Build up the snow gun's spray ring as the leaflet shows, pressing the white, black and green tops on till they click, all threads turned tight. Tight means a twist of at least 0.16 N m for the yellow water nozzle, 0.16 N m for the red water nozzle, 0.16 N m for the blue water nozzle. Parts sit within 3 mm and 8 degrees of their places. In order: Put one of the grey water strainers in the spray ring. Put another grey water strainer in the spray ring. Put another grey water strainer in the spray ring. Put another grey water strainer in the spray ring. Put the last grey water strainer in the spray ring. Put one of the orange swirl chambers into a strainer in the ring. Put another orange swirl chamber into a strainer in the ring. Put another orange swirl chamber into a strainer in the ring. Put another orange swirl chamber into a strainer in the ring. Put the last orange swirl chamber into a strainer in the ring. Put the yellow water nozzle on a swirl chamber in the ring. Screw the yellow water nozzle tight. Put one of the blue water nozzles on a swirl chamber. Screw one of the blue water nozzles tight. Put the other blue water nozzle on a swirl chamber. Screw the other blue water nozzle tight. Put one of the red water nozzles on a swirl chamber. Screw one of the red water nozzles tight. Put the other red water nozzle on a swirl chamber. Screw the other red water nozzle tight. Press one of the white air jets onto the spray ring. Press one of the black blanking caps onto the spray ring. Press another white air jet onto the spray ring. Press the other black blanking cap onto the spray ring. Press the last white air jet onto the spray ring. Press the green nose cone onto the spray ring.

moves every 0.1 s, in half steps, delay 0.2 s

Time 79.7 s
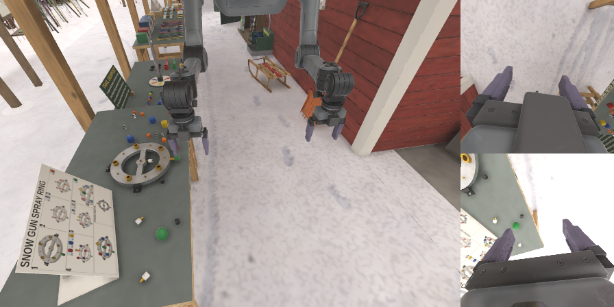C543 R462624386503600499600497495094e463580476 L584634411500600500400500493094e585590501

R448492494499538490500
R443490496499544488500
R435490498498548486500
R430492502499552484500
R426492505501556483500
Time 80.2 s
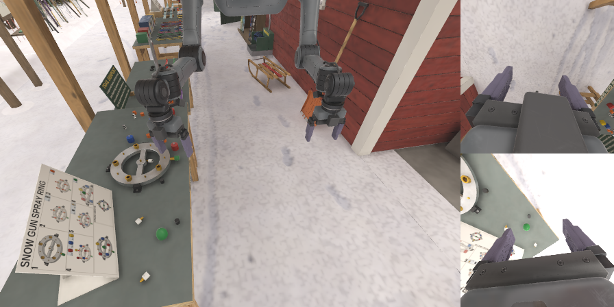C543 R450622384512599496593487464094e461579475 L584634411500600500400500493094e585590501

R421492508501560481500
R418492513500564477500e478490490
R418494518501568475500
R417496522502572472500
R419500528504574470500
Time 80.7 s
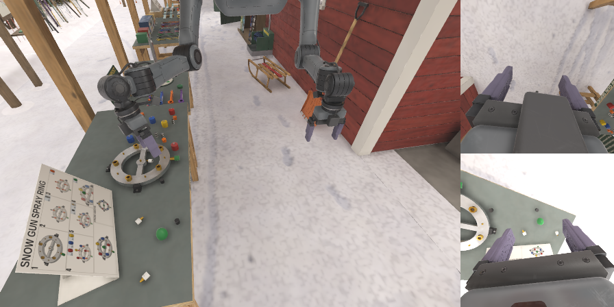C543 R429620386526595485556473422094e456577472 L584634411500600500400500493094e585590501

R420502534505576467500
R422504539504578465500e476488495
R420508546506584463500
R408514564507594460500
R384522601513610465500
